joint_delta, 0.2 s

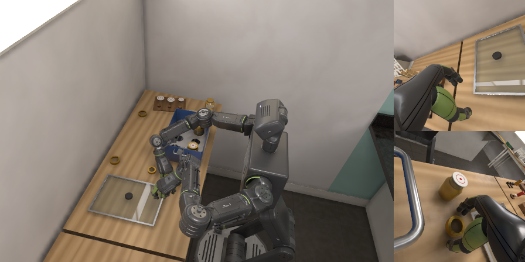R joints 79 15 -99 55 126 -79 -103, 488 -51 20, -1 0 -100, -70 71 1, 66, tips 15 8 125, 24 89 126, 7 89 125, -10 40 66, -22 39 59. L joints 114 45 -107 128 68 -93 111, 433 191 208, 0 0 -100, -87 -50 0, 58, tips 15 -10 125, 24 -83 126, 6 -84 125, -10 -40 66, -21 -39 60. Torso joints 465. Base. Camera 223 968 1348, 9 -73 -68, -97 -21 9

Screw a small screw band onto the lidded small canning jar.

R496498500494498501496479t501518498i499490500m500492499r500500497l501501498 Lt500500500i500500500m500500500l500500500 B500500500
